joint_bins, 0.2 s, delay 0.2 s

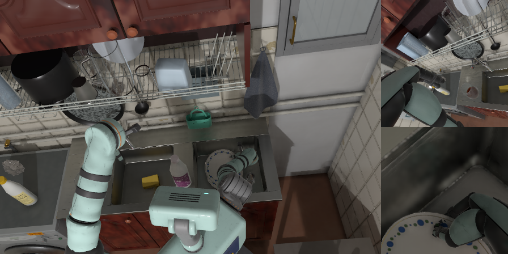R joints 32 20 123 43 10 -62 34, 330 -575 802, 75 41 -52, -12 -69 -71, 0, tips 14 34 103, 18 43 106, 5 45 103. L joints 164 37 -94 58 -103 132 -172, 281 -9 1706, 0 0 -100, -100 0 0, 81, tips 13 10 103, 18 -89 104, 3 -89 105. Torso joints 460. Camera -302 108 2485, 47 -33 -82, -72 -68 -14

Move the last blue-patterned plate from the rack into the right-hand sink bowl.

122 134 126 110 127 140 126 1 128 127 129 128 127 128 128 129 129 128 128 128 128 128 128 128 255 128 128 128 128 128 128 128 128 128 128
